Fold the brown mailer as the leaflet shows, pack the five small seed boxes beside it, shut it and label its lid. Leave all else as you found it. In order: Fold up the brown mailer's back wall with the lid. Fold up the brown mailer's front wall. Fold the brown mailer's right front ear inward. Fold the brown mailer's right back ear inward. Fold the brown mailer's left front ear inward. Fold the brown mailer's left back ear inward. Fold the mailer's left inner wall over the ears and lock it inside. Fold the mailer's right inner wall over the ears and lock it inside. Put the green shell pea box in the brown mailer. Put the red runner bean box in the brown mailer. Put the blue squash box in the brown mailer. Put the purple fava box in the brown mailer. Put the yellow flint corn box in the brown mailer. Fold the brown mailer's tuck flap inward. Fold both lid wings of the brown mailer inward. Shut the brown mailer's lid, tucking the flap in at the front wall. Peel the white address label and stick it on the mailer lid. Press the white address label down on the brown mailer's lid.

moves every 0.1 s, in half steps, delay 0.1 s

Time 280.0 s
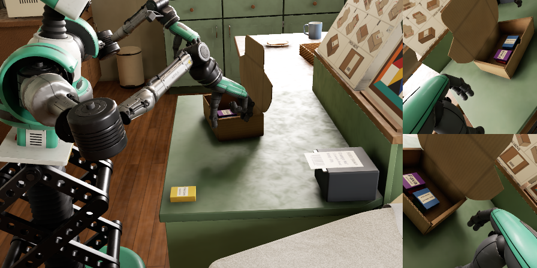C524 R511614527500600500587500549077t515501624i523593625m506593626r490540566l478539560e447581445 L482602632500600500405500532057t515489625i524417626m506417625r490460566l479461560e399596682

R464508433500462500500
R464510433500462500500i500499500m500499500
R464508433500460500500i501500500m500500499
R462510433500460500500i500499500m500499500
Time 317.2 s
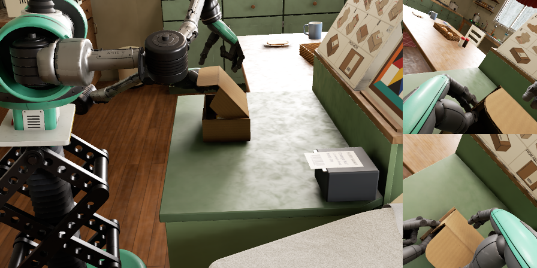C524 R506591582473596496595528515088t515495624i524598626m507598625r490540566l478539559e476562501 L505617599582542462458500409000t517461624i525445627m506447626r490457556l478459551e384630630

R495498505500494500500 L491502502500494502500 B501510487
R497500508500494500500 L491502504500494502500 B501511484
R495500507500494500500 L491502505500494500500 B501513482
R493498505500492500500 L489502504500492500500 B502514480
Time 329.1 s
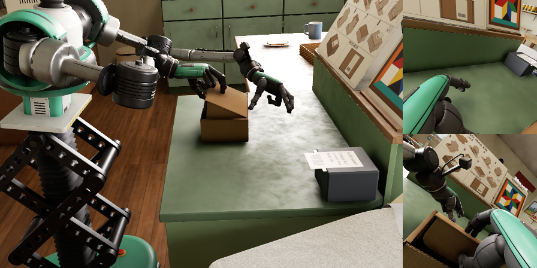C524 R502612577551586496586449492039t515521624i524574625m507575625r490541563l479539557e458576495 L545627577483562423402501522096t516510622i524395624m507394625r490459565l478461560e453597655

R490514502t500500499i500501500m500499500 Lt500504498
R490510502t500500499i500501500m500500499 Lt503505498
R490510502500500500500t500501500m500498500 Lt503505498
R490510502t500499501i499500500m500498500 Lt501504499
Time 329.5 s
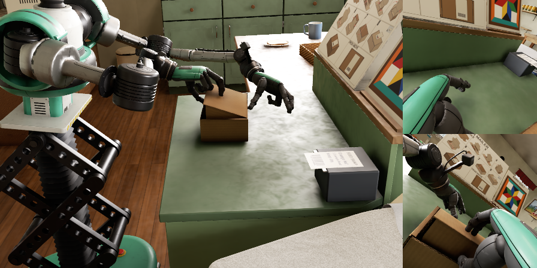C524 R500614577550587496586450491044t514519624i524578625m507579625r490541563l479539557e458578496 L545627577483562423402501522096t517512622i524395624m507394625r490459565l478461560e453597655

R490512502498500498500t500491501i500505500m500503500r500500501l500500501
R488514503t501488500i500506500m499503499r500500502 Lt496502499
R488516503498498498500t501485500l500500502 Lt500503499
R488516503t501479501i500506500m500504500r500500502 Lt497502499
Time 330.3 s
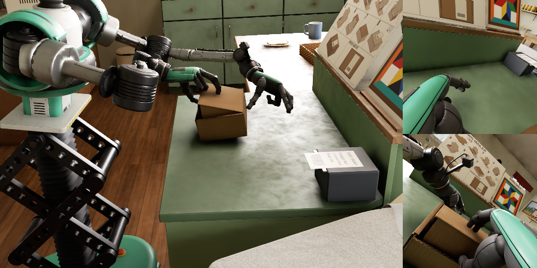C524 R496614578553585496585447491057t513518623i524591625m506590625r491540566l479539559e458579497 L545626577483562423402501522096t514514621i524395624m507394625r490459565l478461560e453597655

R492540500498500510500t505464497m500502501
R490548500499500514500t506459494i500504500m500504501
R492560500499500516500t507457492 Lt501500501
R494572500499500516500t507456490i500503500 Lt501500501
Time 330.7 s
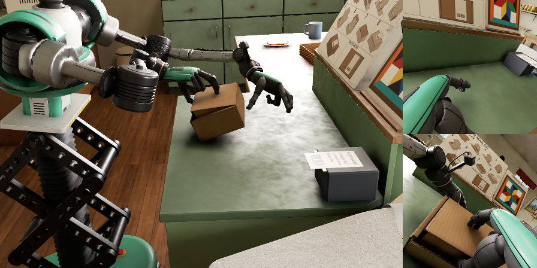C524 R493615578549587496587451491065t513515625i524593625m506595624r491540566l479539559e458579497 L545626577483562423402501522096t515513623i524395624m507394625r490459565l478461560e453597655

R506504502500500500500t509455489i500502500m500500502 Lt500499500
R510500502500500500500t507457489 L508506502t499500500
Rt508460490i500504500m500504502
Rt507466490m500507502
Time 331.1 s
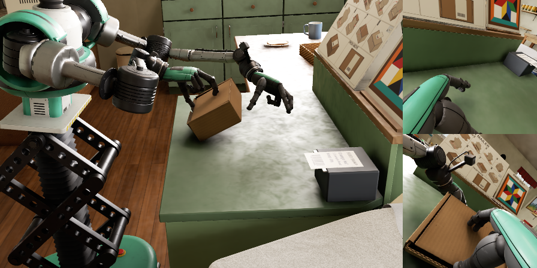C524 R494614578548587497587452491078t518500626i524595625m506590625r491540566l479539559e458580497 L545627577483562423402500522096t515512623i524395624m507394625r490459565l478461560e453597655

Rt505478492i500498500m500508502
R498516500t504481493m500509501
R500512500t504483494m500509501
Rt505485495m500509500
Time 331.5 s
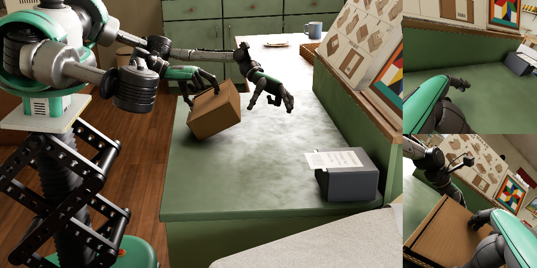C524 R494614578548587497587452491078t519500624i524594625m506592626r491540566l479539559e458580497 L545627577483562423402501522096t515513623i524395624m507394625r490459565l478461560e453597656

R500506502t503488496
Rt503489497
R500502500t502489497
Rt500489498m500502500
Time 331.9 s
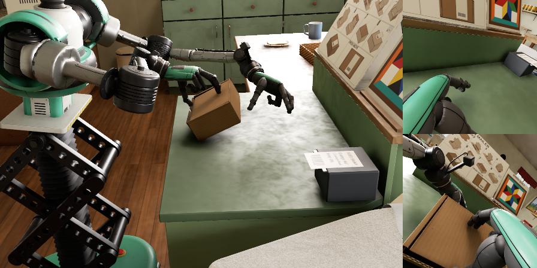C524 R494614578548588497587452491083t520499623i524594625m506598626r491540566l479539559e458580497 L545627577483562423402501522096t515513623i524395624m507394625r490459565l478461560e453597656

Rt498495500i500499500m500501500
R504502500500500504500t495501502m500497500
R508502500500500510500t495502501m500496500
R514504497501500514500m500496500
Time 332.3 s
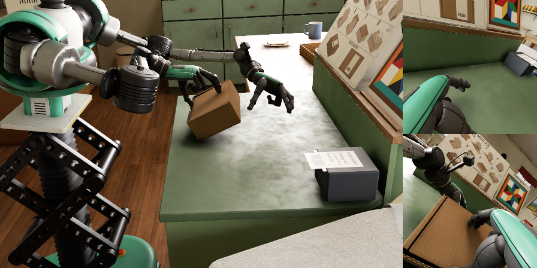C524 R495614578546589497588454491081t519500624i524593625m506598626r491540566l479539559e458580497 L545627577483562423402501522096t515513623i524395624m507394625r490459565l478461560e453597656

R518504497501500518500t497504500i500498500m500498500
R520504497501500522500t499511501i500494501m500494500r500500498l500500498
R522504499501500524500t499512501i500493501m500493500r500500497l501500497e500492496
R524504499501500522500t499493500i500503500m500499500r500500501l500500501e502488496
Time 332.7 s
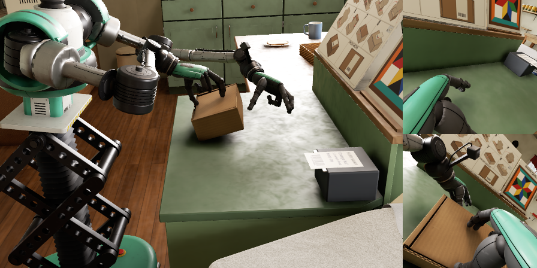C524 R498615578533594497594467490066t516510625i524589626m506592625r491540564l479539558e457579496 L545627577483562423402501522096t515513623i524395624m507394625r490459565l478461560e453597656

R524506499503500522500t499485499m500503500l500500502
R520508499503500522500t499482498i500505499
R512508497501500514500t499487498
Rt500491498
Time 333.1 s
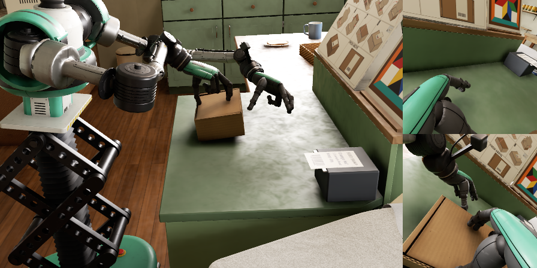C524 R502616578518598499598482490078t515501624i524593625m506593625r491540566l479539560e458578496 L545627577483562423402501522096t515513623i524395624m507394625r490459565l478461560e453597655

hold
R498498500500500500500
Rt500497500
Rt500499500
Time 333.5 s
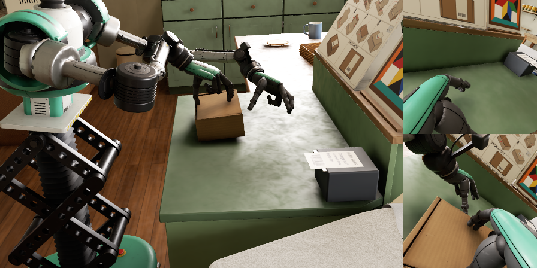C524 R502616578516599498598484490084t515495623i524593625m506593625r491540566l479539560e458578496 L545627577483562423402501522096t515513623i524395624m507394625r490459565l478461560e453597655

R500500500t500503501
Rt500504501
Rt500505501
R502500500t500505501
R510504500500500508500t500505500
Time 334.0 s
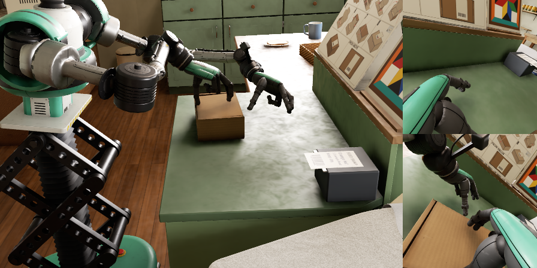C524 R502616578517599498598483490082t515497624i524593625m506594625r491540566l479539560e458578496 L545627577483562423402501522096t515513623i524395624m507394625r490459565l478461560e453597655

R518510501501500516500t500505500
R518510499503500518500t500505500
R512506499503500512500
R508504498500500508500
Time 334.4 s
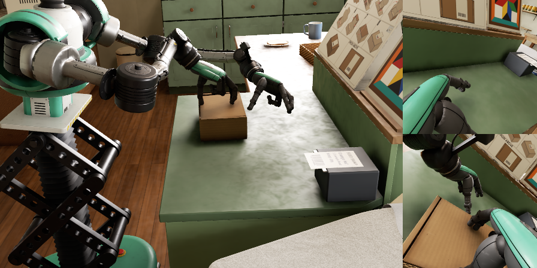C524 R505618578506600500599494490079t514500624i524593625m506594625r491540566l479539560e458578497 L545627577483562423402501522096t515513623i524395624m507394625r490459565l478461560e453597655

R506506500t501503500
R504506500500500504500t501500500
Rt500498500
hold
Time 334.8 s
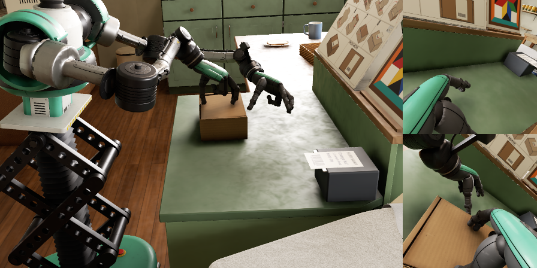C524 R505617578504600499599496490075t515503624i524593625m506592625r491540566l479539560e458578497 L545627577483562423402501522096t515513623i524395624m507394625r490459565l478461560e453597655

Rt500498500m501503501
R500504498i500499500 L502498502t500498501i500501501m500502500
R503472488500500498500 L507482514500498500500t500496501i500502500
R509436472500498494500t500502500i500497500m500500501 L511464530500496500500t500499500i500503501
R517434443499498484500t500507501m500495500e486468447 L506456542500494500500t500498501m500503500
R524462417499498476500t500516500i499493500m500490499r500500497l500500498e468480419 L494460546500494500500t500496501i500504501m500502500
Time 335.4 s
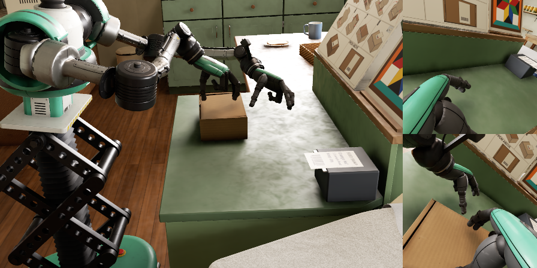C524 R507612575506600499599494490077t515501624i524592625m507594626r491540566l479539560e458576495 L547623580484562423402501520096t515509624i524397625m506395625r490459565l478461560e453596657

R529486399499498470500t500502500i500498500m500498500r499500500l501500500e454492406 L484466547502492500500i500504500m500505500
R531496394499496468500t500505500i500495501m500497500e442500405 L482470543502492500500t500494501i500501500m500502500l501500499
R533496394499496468500t500496500i500499500m500499500l500500501e434502411 L480472539504492502500t500499500l501500500
R531498396499498468500t500500499i500498500e430498419 L478472537506492502500t500497500i500504500m500505500
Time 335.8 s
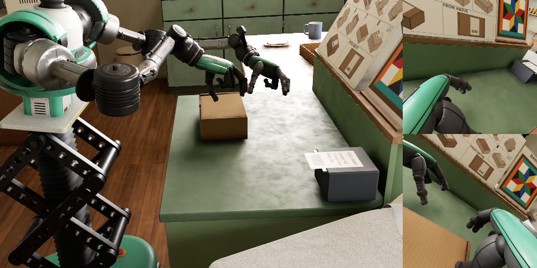C524 R513606556526597499596474492063t515509625i524587626m507587625r490540566l479539559e449573477 L545616590489563423401501515089t515505625i523401626m506400625r490459565l478461560e449593667

R531498396499498468500t500502500m500498500 L473474533510490502500t500497500i500504500
R531498396499498468500t500513499i500495500m500494499r500500498l500500498 L469476529512488501500i500503500m500505500
R531498394499498470500t500502500i500496500m500496500r501500500l501500500 L467478525514488501500t500497500i500503500m500505500
R531498394499498470500t500511499i500493500m500494500r500500499l501500499 L465482524516488501500m500505500
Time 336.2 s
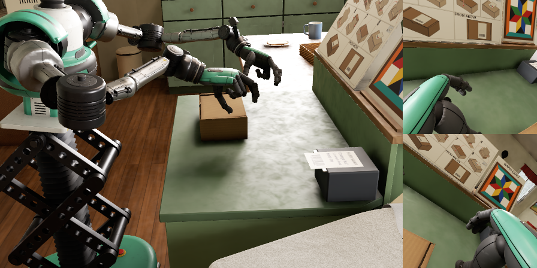C524 R521605534547588498588453494055t515514624i523584626m507583625r490540565l478539559e434573461 L540610597494568426400499507082t515501625i523404626m506405625r490459566l479461560e444589676

R533502394499498468500t500497500i500499500m500499500r500500501l500500501 L465484522518486501500t500498499i500503499m500505500
R533506396499496468500t500505500i500497500m500497500 L463484520518486501500t500497499i500503499m500505500
R533514396499498468500t500497500l500500501e451500478 L461484518520486501500t499496500i500504500m500505500
R533522396501498468500t500501500e461504486 L461484516522486503500t499494500i500506500m500505500
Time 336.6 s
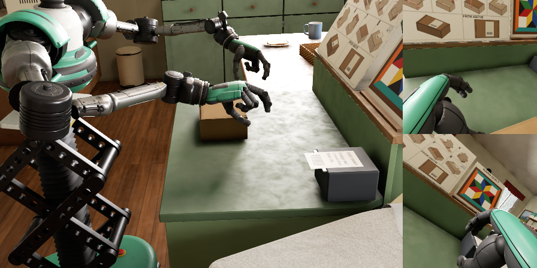C524 R529605512566575499575434497046t515518624i523579626m507579625r490540566l478539559e419574453 L533607602501576435400498496073t516498624i523409625m506411625r490459566l479461560e439584683

R533530396499498468500t500502500i500499500e474514493 L461486516522486503500t500494500i500506500m500504500
R531536398499498470500t501511498i500495499m500496499r500500498l501500498e484520499 L461486516520486503500i500505500m500505500
R532538400499498470500t500502500i500496500m500496500r500500501l501500500e496526504 L461486516520484501500t500495500i500505500
R532534404499498472500t500509499i500494499m500495499r500500499l500500499e508528510 L463484516522484501500t500495500i500505500m500505500
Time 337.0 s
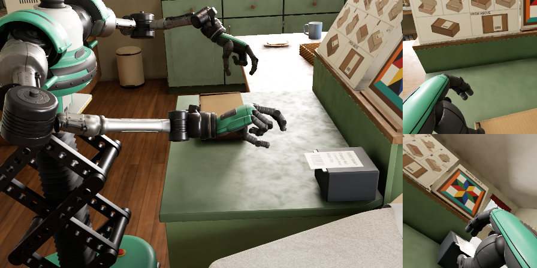C524 R536610491581559499559419499039t516522624i523576625m506576625r490540565l479539559e413576451 L524604606506585448401498485060t515491624i523416625m506417625r490459566l479461560e436580687

R519524437499498480500t499496501i500499500m500500501r500500501l500500501 L463486516522486503500t500495500i500505500
R507508478m500500501 L463486514520486503500t500496500
L474492511514490501500t500496500m500502500
Lt500499500m500501500
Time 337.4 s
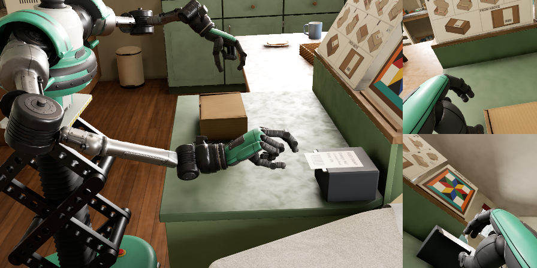C524 R541615477588547501547412500035t515523624i523572625m506574625r490540566l479539559e414580452 L517601610511592462403500474049t515486624i523421625m506422625r490459566l479461560e436577688

Lt500498500i500502500m500502500
L500500498t499500500i501500500m500499500
Lt499500500m500499500
R500498500 Lt500501500
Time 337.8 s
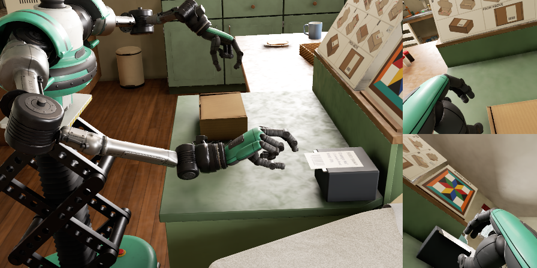C524 R541614478588547500547412500037t515521624i523573625m506573625r490540566l479539560e414580452 L516601611511593465404501472045t515484624i523423625m506423625r490459566l479461560e436577688

hold
R498496498 L498502498
hold
hold
hold
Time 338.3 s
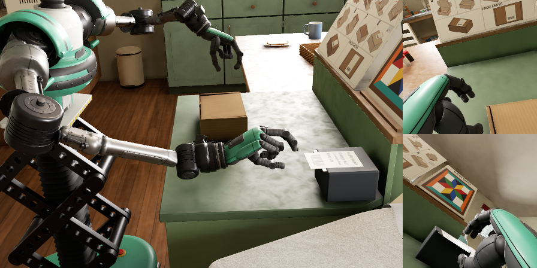C524 R541614477588547500547412500037t515521624i523573625m506573625r490540566l479539560e414580452 L515601610511593464404501472047t515484624i524422625m506422625r490459566l479461560e436577688

R526510501 Lt500499500
R548518502t500501500i500499500m500499500 Lt501494500i499503500m500503500l500500499
R554518504t501505499m500497499 Lt500498500i500502500m500502500l500499500
R548510502t500502500m500497500 Lt500495500i500505500m500505500l500500501
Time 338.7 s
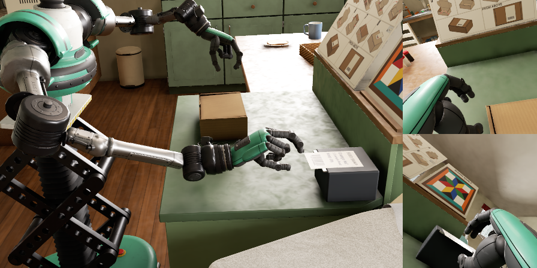C524 R546616478589546500546411500037t515521624i523573625m506573625r490540566l479539560e418582454 L515601610511593465404501472045t515483624i524423625m506423625r490459566l479461559e436577688

R540502500t500502500m500498500 Lt500496500i500505500m500505500l500500501
R532500499t501508499i500496500m500496499r500500498l500500498 Li500505500m500505500
R520500499t500499500i500501500m500499500r500500501l501500500 Li500501500m500501500l500500499
Rt500506499i500497500m500497499r500500499l500500499 Lt500491498i499504499m500504498r500500499l500500498
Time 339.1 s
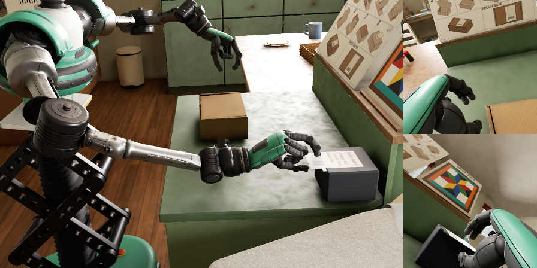C524 R555617478589547501547411500029t515526624i523571625m506569625r490540565l479539559e425585459 L515601610511593464404501472034t515478624i524429625m506429625r490459566l479461560e436577688

Rt499496501i500500501m500502501r500500501l500500501 Lt500499500i500501500m500501500r500501500l501500500
Rt500499501i500499501m500498501 Lt500494499i500503500m500504500r500500499l500500499
Rt500502501i500495500m500496501 Lt500502501i500500501m500500501r500500501l500500501
Ri500493499m500495500 Lt500499500i500501500m500501500
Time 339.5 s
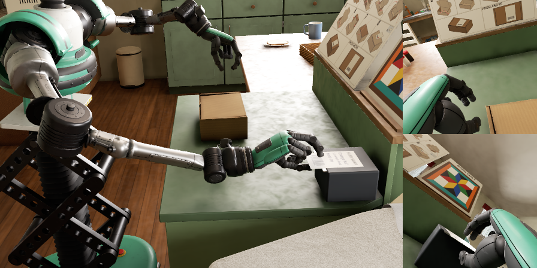C524 R556617478589547500547411500028t515526624i523570626m506568625r490540566l478539559e426586460 L515601610511593464404501472027t515473624i524431625m506431625r490460565l479461559e436577688

Rt500505500i500493500m500494500 Lt500492498i500505499m500504499r500500499l500500499
Rt500505500i500495500m500494500 Lt500498500i500502500m500501500r499500500l501500500
Rt500505500i500495500m500494500 Lt501493499i500504499m500504499r500500498l501500498
Rt500505500i500494500m500494500 Lt500505502i500498501m500498501r500500501l500500501
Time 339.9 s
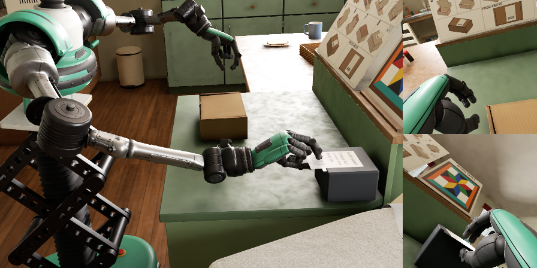C524 R556617478589547500547411500015t515531625i524562626m506561626r490540566l478539560e426586460 L515601610511593464404501472019t515468623i524434625m506435625r490460565l479461559e436577688

Rt500505500i500494500m500494500
R500498500t500505500i500494500m500494500
Rt500505500i500494500
Rt500504499i500498499m500497498 Lt500501500
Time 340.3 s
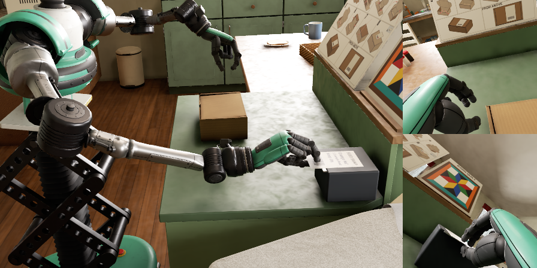C524 R556617478589547500547411500003t515537625i524555626m507554626r490540566l478539560e426586460 L515601610511593464404501472024t515473625i524433626m506433625r490460566l478461560e436577688

Rt501511496i499495497m499494496r500500498l501500498
Rt501517492i498492495m499491494r500500497
Rt502519492i497491495m499490495r500500497l501500497
Rt502516493r500500497 Lt500498500i500503500m500502500
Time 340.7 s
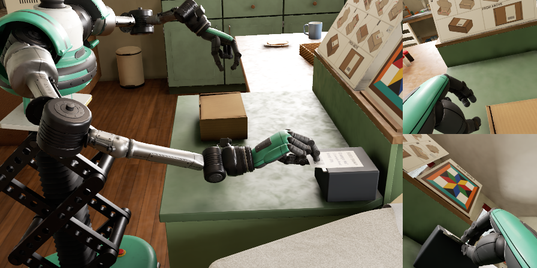C524 R556616478589546500546411500000t515541624i524553626m506553625r490540564l479539558e426586460 L515601610511593464404501472025t515473625i524433626m506433625r490460566l478461560e436577688

Ri498491496r500500497l501500497 Lt500494499i500504499m500503499l501500499
Rr500500497 Lt500497500m500502500l501500500
Rr500500497l500500498 Lt500497499i500502499
Rr500501497l500500498 Lt501492498i499504499m500504499r500500498l500500499
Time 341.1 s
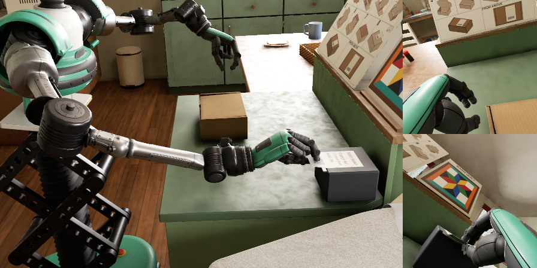C524 R556616478589546500546411500000t516541623i524552625m507553625r490540561l479539555e426586460 L515601610511593464404501472018t515469624i524436625m506435625r490460566l479461559e436577688

Lt500499500i500499501m500501500r500500501l499500500
Rr500501498l500501498 Lt500494499i500501500m500503499r500500499l500500499
Lt499504501i501500501m500501501r500500501l500500501
Lt500498500i500502500m500502500r500500499l501500500
Rr499501499l500501499 Lt500502501i500501500r500500501
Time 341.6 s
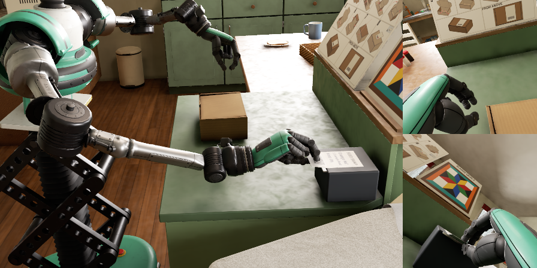C524 R556616478589546500546411500000t516541623i524552625m507553625r490541557l479540552e426586460 L515601610511593464404501472012t515466624i524438625m506438625r490460565l478461559e436577688

Lt500498499i500502499m500502499
Lt501491497i499505498m500505498r500500498l500500498
Rm498490495r500502499l500501500 Lt500498501i500503501m500504501r500500501l500500501
Lt500500501i500499500m500499500r500500501l500500501
Lt499505502i501498501m500499501
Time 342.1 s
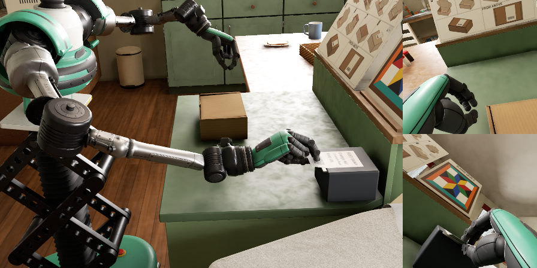C524 R556616478589546500546411500000t515541623i524552625m506553625r490542556l478541551e426586460 L515601610511593464404501472002t516460623i523442625m506443624r490460565l479461558e436577688

Lt500499500i500501500m500501500
Lt501491497i499505499m500505499r500500498l500500498
Lt500499500i500501500m500499500r499500500l501500500
Lt500496499i500501500m500501500r500500499l500500499
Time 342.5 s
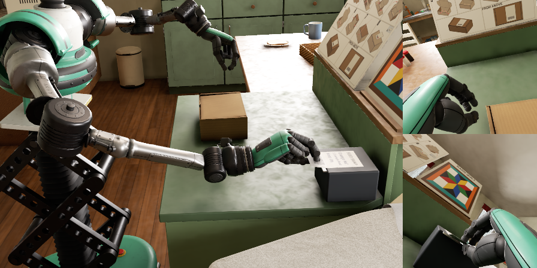C524 R556616478589546500546411500000t515541623i524552625m505553625r490543556l478542551e426586460 L515601610511593464404501472002t516460623i523443625m506444625r490460566l479461559e436577688

Lt499503502i501500501m500501501r500500501l500500501
Lt499499501i500504500m500504500
Lt499498501i500504500m500504500
Lt500497500i500505500m500504500
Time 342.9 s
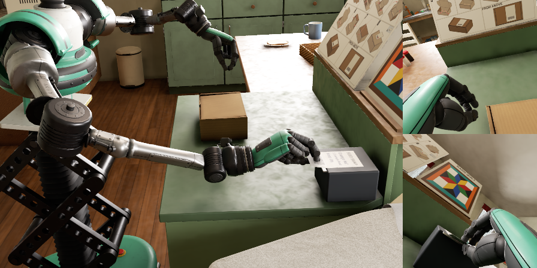C524 R556616478589546500546411500000t515541623i524552625m505553625r490543556l478542551e426586460 L515601610511593464404501472000t515459624i524446625m506446625r490460566l478461559e436577688

Lt501493498i499503499m500503499r500500499
Lt502486495i498506498m499506497r500500497l501500497
Lt502485494i498506497m499506496
Lt501495498i500502499m500502499r500500497
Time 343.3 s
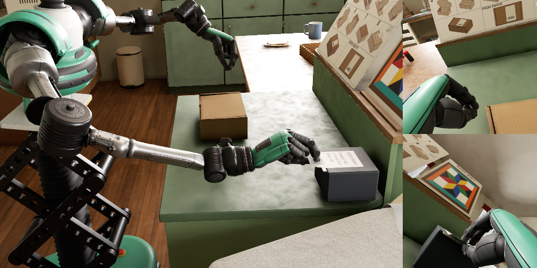C524 R556616478589546500546411500000t515541623i524552625m505553625r490543556l478542551e426586460 L515601610511593464404501472000t515456624i523448625m506448625r490460564l479461558e436577688

R498502498 Lt500498499m501501500r500500497l501500497
R492492498 Lr500500497
R484480499 Lr500499498l500499498
R474468501
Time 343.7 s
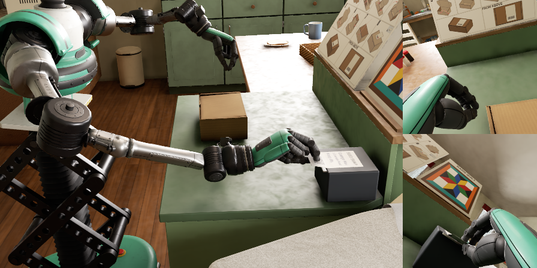C524 R556616478589546500546411500000t515541623i524552625m505552625r490543556l478542551e426585459 L516602610511593464404501472000t515457624i524448625m507448625r490460561l479461555e436577688

R468460499 Ll500499500
R464458500t501514494i497491496
R460458500
R454454500
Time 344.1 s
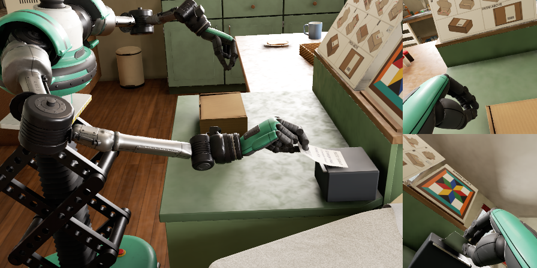C524 R548608478588547500547412500000t515541623i523552625m505551625r490543556l478542551e419581454 L515601610511593464404501472000t515457624i524448625m507448625r490459560l479460554e436577688

R452456500
R468472501
R488490503
hold
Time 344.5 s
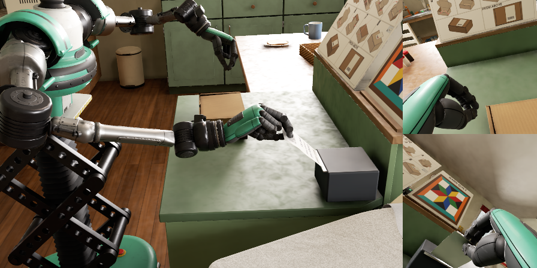C524 R540601478588547500547412500000t515541623i522552625m505551625r490543556l478542551e411576450 L515601610511593464404501472000t515457624i524448625m507448625r490459560l479460554e436577688

L502500500
hold
hold
R480488537
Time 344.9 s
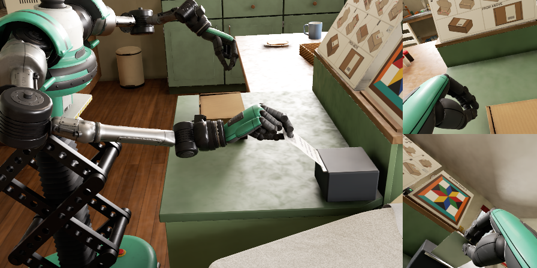C524 R541601478588547500547412500000t515541623i522552625m505551625r490543556l478542551e411575450 L515601610511593464404501472000t515457624i524448625m507448625r490459560l479460554e436577688

R459480574500500502500e490484494
R450478594
R452478594500498502500
R454486598
